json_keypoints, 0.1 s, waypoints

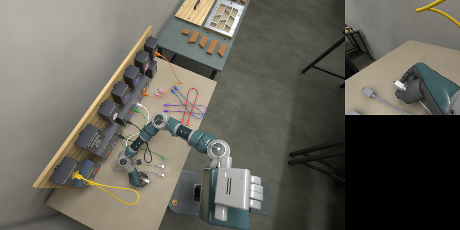R 393 -11 16, -62 -6 -78, -9 100 -1, 13, tips 15 27 125, 15 67 126, 7 43 74, -10 41 66, -21 39 60. Base. Camera 318 34 1211, -2 -40 -91, -98 -16 9
{"arm": {"points": [467.4, -4.0, 109.6, 394.5, -27.7, 15.8, 391.6, 5.3, 15.6], "thumb": [15.4, 27.0, 124.8], "index": [15.4, 66.7, 125.8], "middle": [6.6, 43.4, 74.3], "ring": [-9.8, 40.7, 66.3], "little": [-21.4, 38.9, 59.7]}, "base": [0.0, 0.0, 0.000]}

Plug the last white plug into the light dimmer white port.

{"arm": {"points": [465.1, -27.0, 110.7, 389.3, -30.7, 16.2, 395.1, 2.7, 16.3], "thumb": [15.4, 26.8, 124.8], "index": [15.2, 66.5, 125.8], "middle": [6.5, 43.6, 73.8], "ring": [-9.8, 40.7, 66.4], "little": [-21.2, 38.8, 59.7]}, "base": [0.3, 0.1, 0.001]}
